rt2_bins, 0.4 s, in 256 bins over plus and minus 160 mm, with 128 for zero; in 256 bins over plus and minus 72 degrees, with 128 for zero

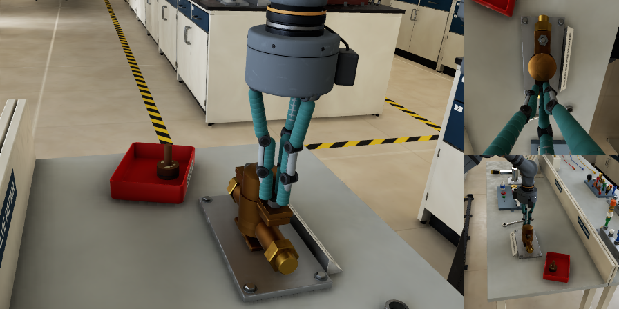R 620 175 112, 0 0 -100, -72 -70 1, 12. Camera 837 646 396, -28 -86 -42, -96 29 6

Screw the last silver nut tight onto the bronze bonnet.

0 128 128 128 128 128 161 231
